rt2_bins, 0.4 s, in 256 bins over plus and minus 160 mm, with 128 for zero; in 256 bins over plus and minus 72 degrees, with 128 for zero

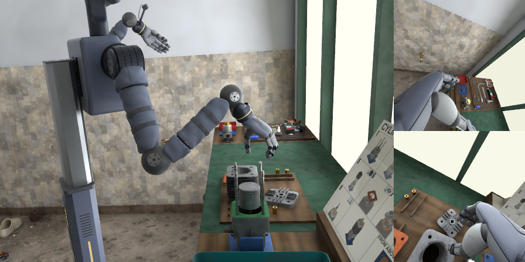R 427 -443 190, 1 21 -98, 78 -61 -12, 50, tips 15 14 125, 21 79 125, 4 79 125, -13 80 122, -28 82 109. L 479 371 555, 64 -54 -54, -44 -84 32, 96, tips 15 12 123, 21 -106 124, 4 -106 125, -13 -107 122, -28 -104 102. Base. Camera -273 -1347 576, 45 86 -26, 88 -48 -7

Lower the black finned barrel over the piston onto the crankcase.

0 125 145 90 135 136 136 121 128 128 128 128 128 128 128 128 128 128 128 128 128 128 128 128 128 128 128 128 128 0 128 128 128 128 128 128 128 128 128 128 128 128 128 128 128 128 128 128
